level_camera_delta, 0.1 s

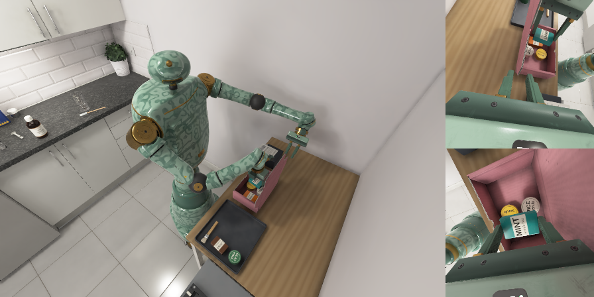R 173 880 628, 10 99 13, 72 1 -69, 73. L 357 814 746, -43 71 -55, -80 -1 61, 26. Base. Camera 1003, -1 71 70, 100 1 0

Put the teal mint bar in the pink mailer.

R534504543500492499494 L500500500 B500500500
